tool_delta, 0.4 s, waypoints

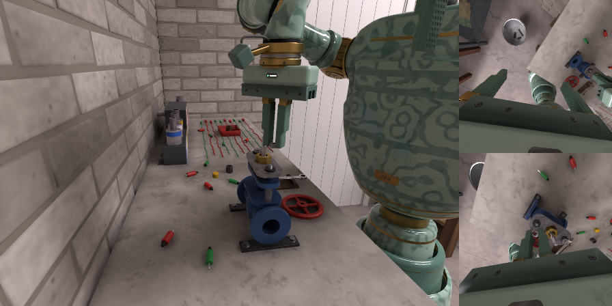R 78 124 398, -1 100 0, -81 0 59, 12. L 198 -21 174, 0 100 0, -48 0 87, 110. Base. Camera 334, 0 35 94, 100 0 0

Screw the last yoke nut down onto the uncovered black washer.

R501503513500500499488 L500500500 B500500500
